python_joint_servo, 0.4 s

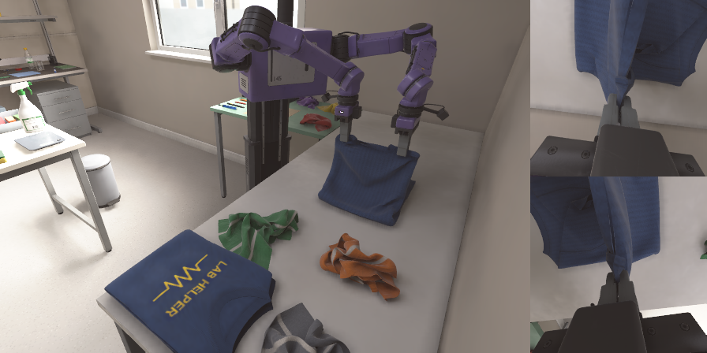R joints 114 0 64 99 -52 -68 76, 380 100 1006, 4 7 -100, 54 -84 -4, 7. L joints 107 40 61 93 -55 -88 -72, 543 209 1005, 2 7 -100, -54 84 4, 8. Torso joints 838. Base. Camera 1189 -527 1416, -80 32 -50, 37 93 0
right.servo_j([1.985, -0.008, 1.121, 1.737, -0.901, -1.195, 1.329])
right.gripper.move(0.007)
left.servo_j([1.866, 0.703, 1.072, 1.631, -0.968, -1.541, -1.260])
left.gripper.move(0.008)
torso.move(0.838)
base.move(0.000, 0.000, 0.000)

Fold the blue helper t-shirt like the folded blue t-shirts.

right.servo_j([1.968, -0.042, 1.108, 1.722, -0.921, -1.159, 1.335])
right.gripper.move(0.008)
left.servo_j([1.855, 0.729, 1.055, 1.654, -0.998, -1.521, -1.267])
left.gripper.move(0.007)
torso.move(0.837)
